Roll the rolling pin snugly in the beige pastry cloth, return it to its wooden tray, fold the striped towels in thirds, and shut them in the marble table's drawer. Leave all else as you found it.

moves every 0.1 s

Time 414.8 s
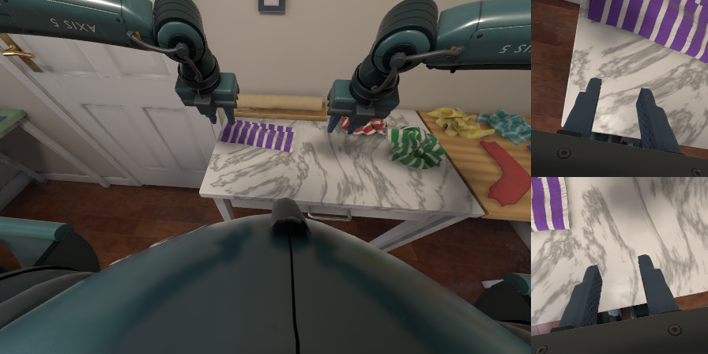C554 R546573340504594534599500489037e607509285 L472573348503594534600500490036e400505302 E506554

B503469499
B504466500
B504464500
L500500500 B504463500
B503462499
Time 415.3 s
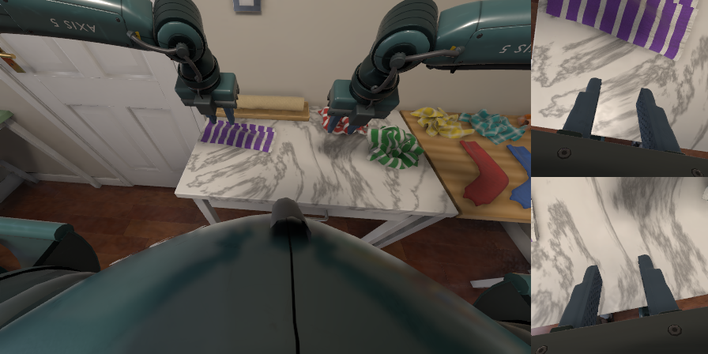C554 R546573340504594534599500489037e606509285 L471573348503594534600500490036e400505302 E506554

B503462499
B504462500
B504462500
B504464500
B503466499
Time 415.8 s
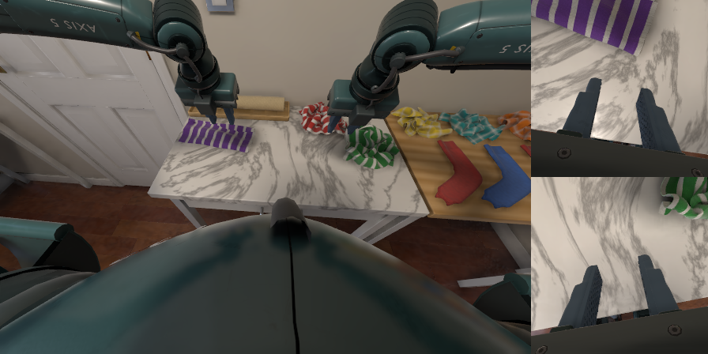C554 R546573340504594534599500489037e606509285 L471573348503594534600500490036e400505302 E506554

B503469500
B503472500
B503475500
B502479499
B501483500
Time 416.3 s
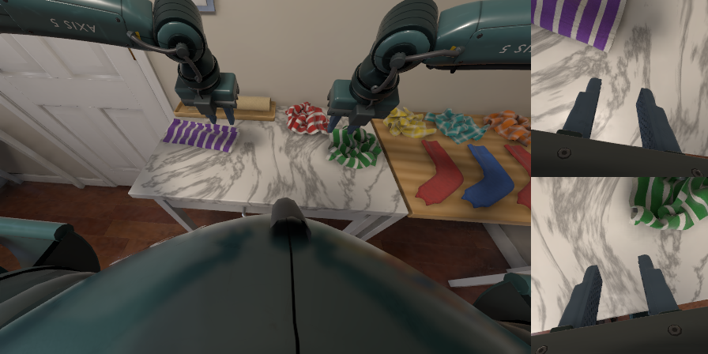C554 R546573340504594534599500489037e608509285 L471573348503594534600500490036e401505302 E506554

B501488500
B501493500
hold
hold
hold
